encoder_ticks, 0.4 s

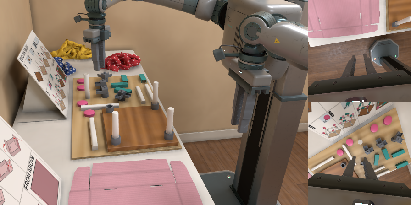R joints 102 32 -101 92 -79 85 -85, 646 -171 174, -1 1 -100, -60 -80 0, 31. L joints 86 95 -66 141 105 -102 46, 313 449 221, 0 0 -100, -2 -100 0, 31. Torso joints 693. Base. Camera 714 1100 640, -21 -87 -45, -97 22 4
3208,2417,894,3096,1145,3011,1085,31,3024,3127,1297,3649,3248,889,2577,31,693,0,0,2048

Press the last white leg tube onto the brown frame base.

3182,2402,883,2964,1129,3004,1069,31,3024,3128,1297,3650,3248,889,2577,31,693,0,0,2048
